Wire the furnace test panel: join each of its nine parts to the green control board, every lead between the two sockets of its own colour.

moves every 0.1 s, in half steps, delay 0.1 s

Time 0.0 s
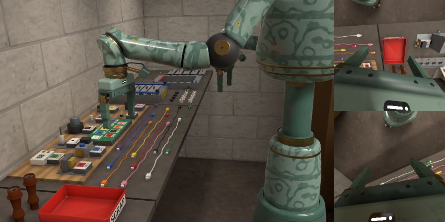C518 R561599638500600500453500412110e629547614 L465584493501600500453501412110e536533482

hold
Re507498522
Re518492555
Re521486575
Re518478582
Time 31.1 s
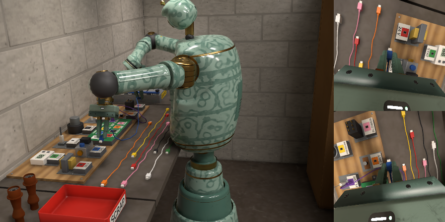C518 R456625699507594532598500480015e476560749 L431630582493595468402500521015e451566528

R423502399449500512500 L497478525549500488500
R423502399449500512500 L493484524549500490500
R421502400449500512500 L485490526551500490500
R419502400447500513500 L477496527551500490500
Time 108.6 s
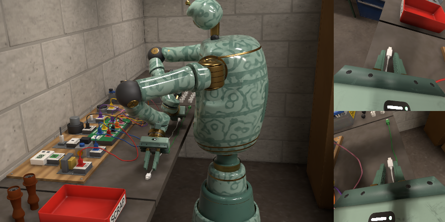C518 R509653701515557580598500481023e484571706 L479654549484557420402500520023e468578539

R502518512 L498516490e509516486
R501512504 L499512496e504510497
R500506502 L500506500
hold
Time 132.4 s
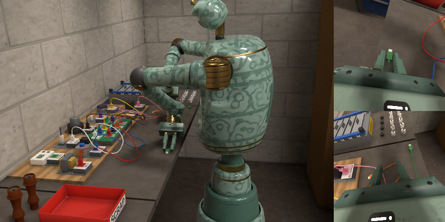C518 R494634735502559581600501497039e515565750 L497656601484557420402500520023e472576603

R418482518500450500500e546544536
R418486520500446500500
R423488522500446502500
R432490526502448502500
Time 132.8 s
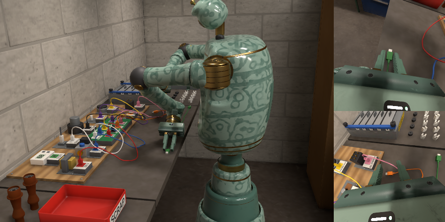C518 R476631739472559575594501534039e527578758 L497656601484557420402500520023e472576603

R438490525502446502500
R443494520500444502500
R450496516500444502500
R464498513501444504500
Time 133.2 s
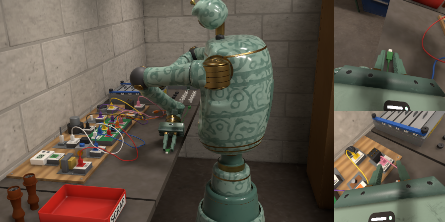C518 R464630744445559560574500567039e541579764 L497656601484557420402500520023e472576603

R476498511500444502500
R489498508500444502500
R503498505500446502500
R519500502500446500500
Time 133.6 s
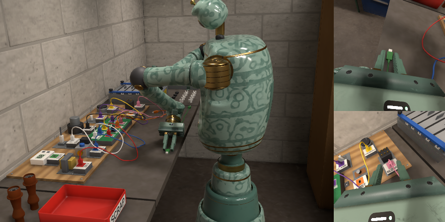C518 R460630746426558534542500591039e558575768 L497656601484557420402500520023e472576603

R532500498500446500500
R555500491500448502500
R575500485500454502487
R582498483498464500500
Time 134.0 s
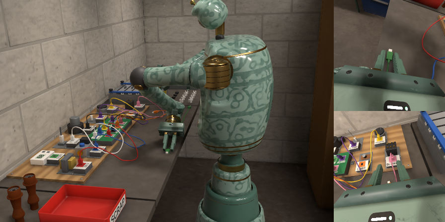C518 R469630745419557508510499600039e573572768 L497656601484557420402500520023e472576603

R582500482498476500500e590482480
R580510480500488500500e577492476
R574516481500494500500
R556514487
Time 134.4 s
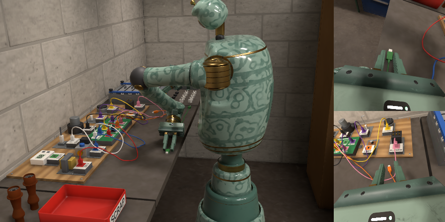C518 R488631742418557496495499600026e596568763 L497656601484557420402500520023e471576603

R535508491
R513504495
hold
hold
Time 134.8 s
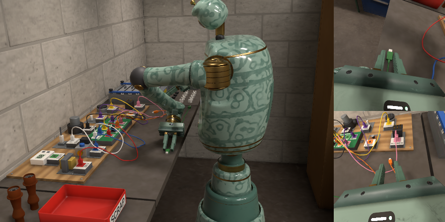C518 R493632741418557495494500600026e600567761 L497656601484557420402500520023e471576603

R502500500
hold
hold
hold
R487522498499500494497
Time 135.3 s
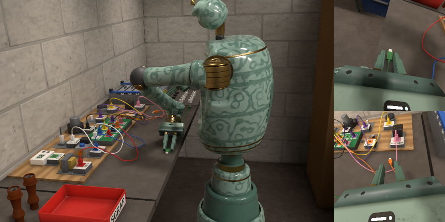C518 R493632741418557495494500600026e600567761 L497656601484557420402500520023e472576603

R475546495500500488497
R466558495501500485500
R466560495501500484500
R476544495502500487500
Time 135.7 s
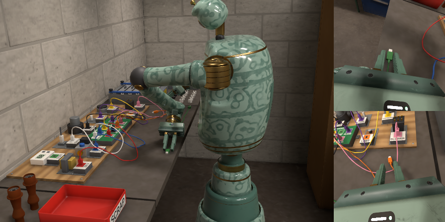C518 R487643740423564495494500600023e585571766 L497656601484557420402500520023e471576603

R487526495500500492500
R493510497
hold
hold
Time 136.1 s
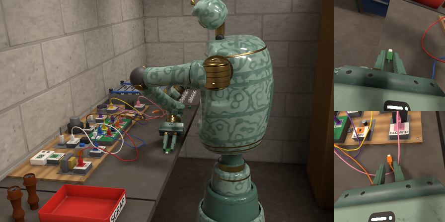C518 R484648739427568495494500600023e580572767 L497656601484557420402500520023e472576603

R502498500
hold
hold
R489506498
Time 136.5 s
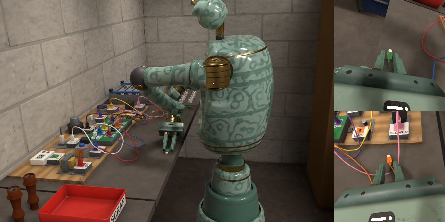C518 R484648739427568495494500600023e581572767 L497656601484557420402500520023e472576603

R477516498
R469524498
R469528498502500498500
R477526498
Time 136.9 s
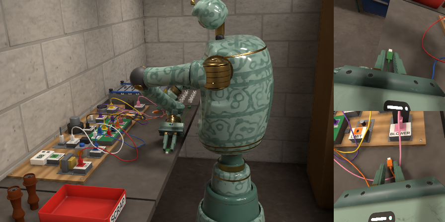C518 R478653738427569495494500600023e572574768 L497656601484557420402500520023e471576603

R485524499
R492520500
R498514498
hold
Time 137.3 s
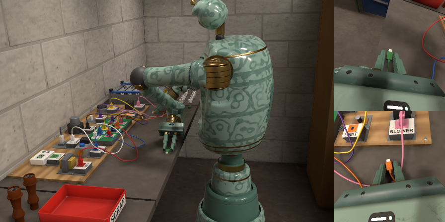C518 R476656738427569496494500600023e568576768 L497656601483557420402500520023e471576603

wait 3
R500508500
hold
hold
R500506502500500512500
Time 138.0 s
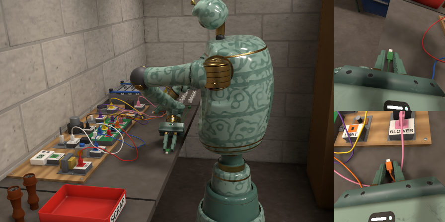C518 R476656738427568496494500600023e568576768 L497656601484557420402500520023e472576603

R502506502498500523500
R502506500499498515500
R502506500500498502477
R502506500500500498500
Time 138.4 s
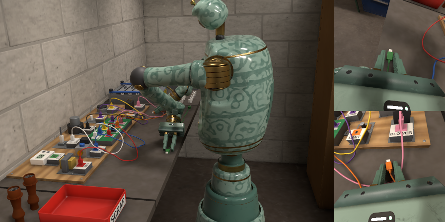C518 R476656738419559495493500600023e569577768 L497656601484557420402500520023e472576603

hold
hold
R502502500
R504480497
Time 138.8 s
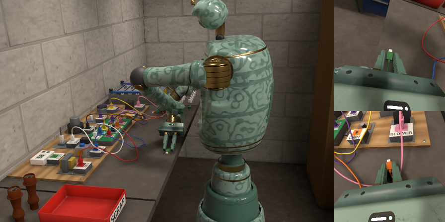C518 R476656738419559495494500600015e569577768 L497656601484557420402500520023e471576603

R505452493
R502426489496504499500
R500420488491510494500
R496434489483520485500
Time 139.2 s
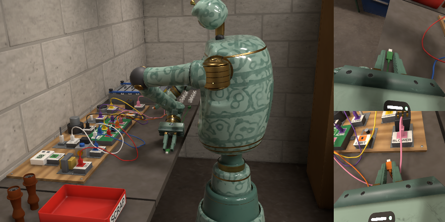C518 R476647737420560495495501600015e574574768 L497656601484557420402500520023e471576603

R492454489473528479500
R487464488469532476500
R487470486468532474500
R483474485468532474500
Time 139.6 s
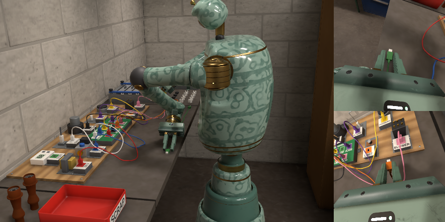C518 R474634735431572498518520596015e573571768 L497656601484557420402500520023e472576603

R479476486470532473500
R476478484470534473500e441490502
R474482483468534474500
R472484483468532474500
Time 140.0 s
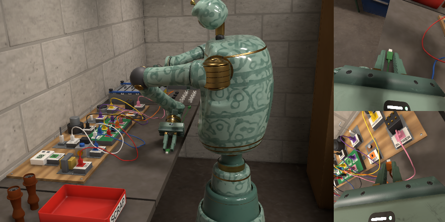C518 R470629732446584495547534582015e561570768 L497656601484557420402500520023e472576603

R472488481468532474500
R470490482470532473500
R470494484470532473500
R470496484471532475500
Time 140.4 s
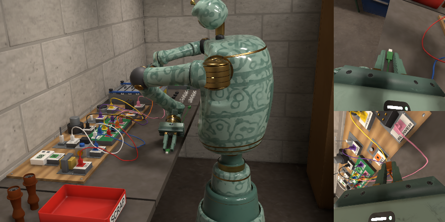C518 R463627728462592486572538558015e548568766 L497656601484557420402500520023e472576603

R469498486471534475500
R469500486471534475500
R471500486471532475500
R471500486469532476500
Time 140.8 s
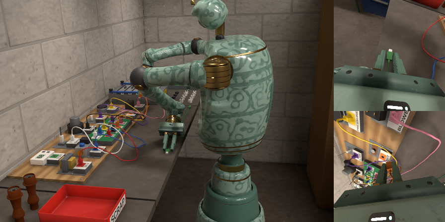C518 R456627724476593473590532529015e537568763 L497656601484557420402500520023e472576603

R473498485469532476500
R475500487471532475500
R477500488471532475500
R482502489473530477500
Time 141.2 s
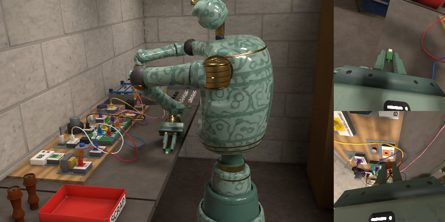C518 R450627721485588456599516499015e529569759 L497656601484557420402500520023e472576603

R484504491476526480500
R486510491483518487500
R487520488491510494500e482506489
R489542486497506496500
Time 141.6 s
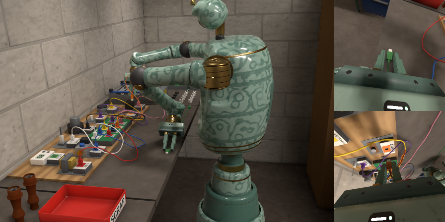C518 R447628719488583445598502482015e525571757 L497656601484557420402500520023e472576603

R491560484500502500500
R496552489
R499532494500500500500
R502512498
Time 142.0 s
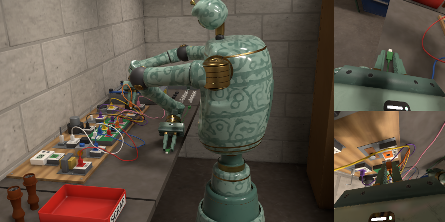C518 R445639716488582444598500480015e522576754 L497656601484557420402500520023e472576603

R502502498
hold
hold
hold
R501510496
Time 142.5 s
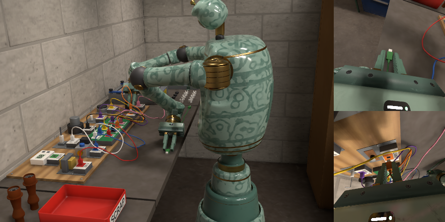C518 R445641716488582444598500480015e521577754 L497656601484557420402500520023e472576603

R500518492
R499514494
R499506496
R500506492
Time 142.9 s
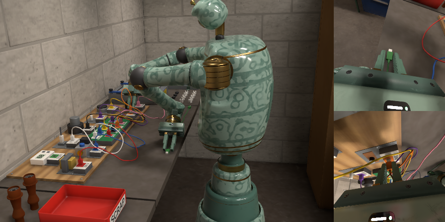C518 R444644715488582444598500480015e521578753 L497656601484557420402500520023e472576603

R500508490
R499506496
R502504500500498500500
R502510500
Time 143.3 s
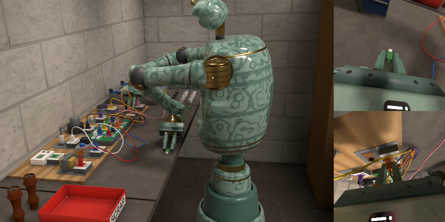C518 R444645714488582444598500480015e520579753 L497656601484557420402500520023e472576603

R502518500
R502526500
R502534500
R502534500504500497500
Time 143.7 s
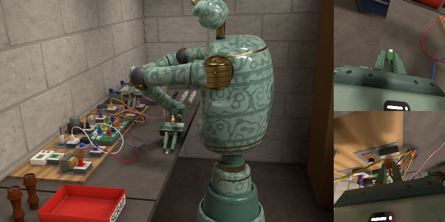C518 R444646714487581442598501481015e520581753 L497656601483557420402500520023e472576603

R502530500
R502518500
R502504500
R502502500
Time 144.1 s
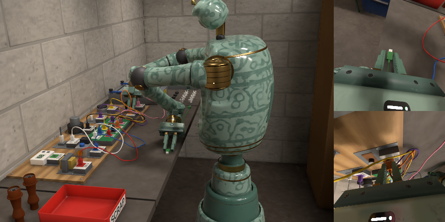C518 R444646714488582443598500480015e520580753 L497656601484557420402500520023e472576603

hold
hold
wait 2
R502508500
R502516500e495500497
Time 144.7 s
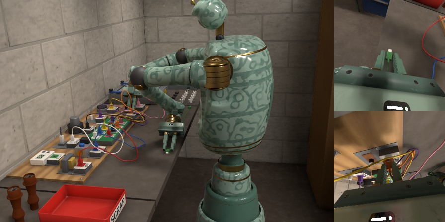C518 R444646714488582444598500480015e520580753 L497656601484557420402500520023e472576603

R502526500
R502536500
R502538500
hold
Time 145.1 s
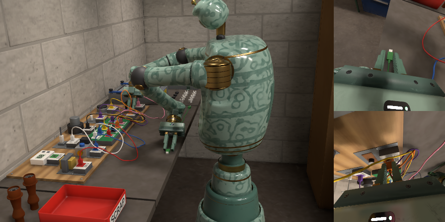C518 R444646714487581442598502481015e520580752 L497656601483557420402499520023e472576603

hold
R502534500
R502520500
R502504500
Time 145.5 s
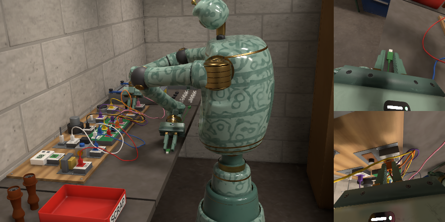C518 R444646714488581443598501480015e520580753 L497656601483557420402500520023e472576603

R502502500
hold
R502500500
hold
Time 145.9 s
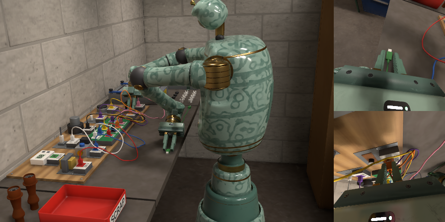C518 R444646714488582444598500480015e520579753 L497656601484557420402500520023e471576603

hold
R502508500
R502516500
R502528500
R502540500
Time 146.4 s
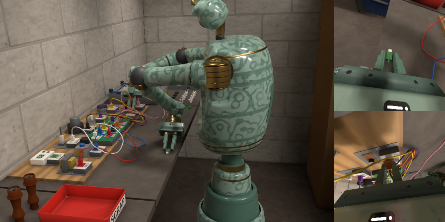C518 R444646714488581443598501480015e520580753 L497656601483557420402500520023e472576603

R502542500
hold
hold
R502538500
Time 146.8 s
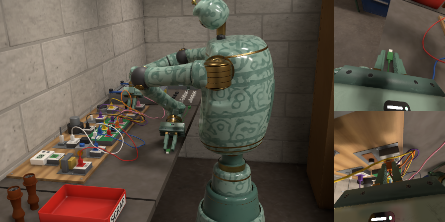C518 R444646714487580442598502481015e520581752 L497656601483557420402500520023e472576603

R502522500
R502504500
R502500500
hold
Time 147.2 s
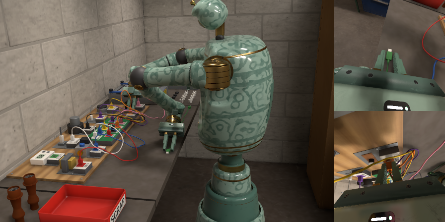C518 R444646714489582444598500480015e520580753 L496656601484557420402500520023e471576603

hold
hold
hold
R502494500
R502486500
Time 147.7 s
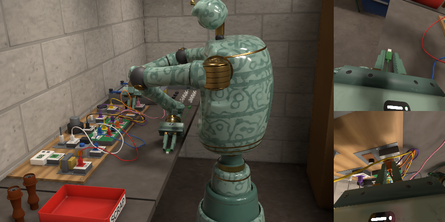C518 R444646714489582444598500480015e520580753 L496656601484557420402500520023e471576603

R500480500
R500476500
R502482502
R503488505e503488504
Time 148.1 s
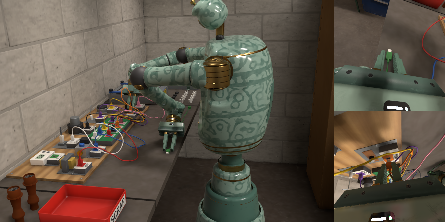C518 R444642714488582444598500480015e521578753 L497656601483557420402500520023e472576603

R501492504
hold
hold
hold
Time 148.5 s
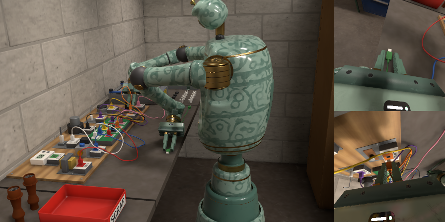C518 R444641715489582444598500480015e521577754 L497656601484557420402500520023e472576603

hold
R502504500508500498500
R502508500514500497500
R500510500512500498500
R500510500
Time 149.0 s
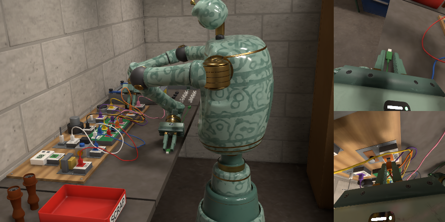C518 R444643715490586450598500480015e520576753 L497656601484557420402500520023e472576603

R500508500
R500504498
R498504492
R500506488
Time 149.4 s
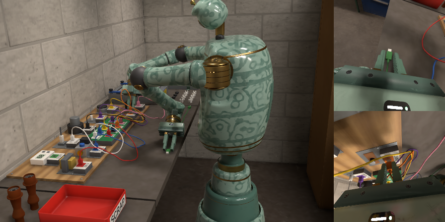C518 R444644714490586450598500480015e519576752 L497656601484557420402500520023e472576603

R501506494
R502506502
R502512500
R502520500
